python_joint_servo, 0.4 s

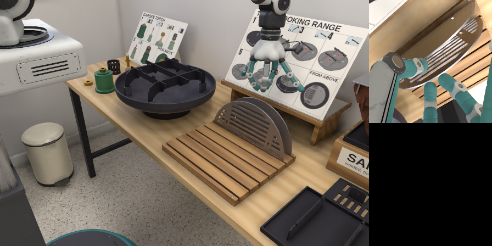R joints 18 60 66 -8 57 166, 684 -234 190, -9 -10 -99, -100 -1 9, 22, tips 0 -19 146, 110 -36 131, 11 15 146, -11 15 146, -113 -37 129. Torso joints 837. Base. Camera -51 -716 568, 54 65 -53, 77 -63 1
arm.servo_j([0.314, 1.043, 1.149, -0.143, 1.003, 2.892])
arm.gripper.move(0.022)
arm.move_thumb(0.000, -0.019, 0.146)
arm.move_index(0.110, -0.036, 0.131)
arm.move_middle(0.011, 0.015, 0.146)
arm.move_ring(-0.011, 0.015, 0.146)
arm.move_little(-0.113, -0.037, 0.129)
torso.move(0.837)
base.move(0.000, 0.000, 0.000)

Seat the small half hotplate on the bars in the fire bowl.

arm.servo_j([0.312, 1.095, 1.127, -0.146, 0.974, 2.899])
arm.move_thumb(0.000, -0.019, 0.147)
arm.move_index(0.113, -0.037, 0.128)
arm.move_ring(-0.012, 0.015, 0.146)
arm.move_little(-0.112, -0.036, 0.130)
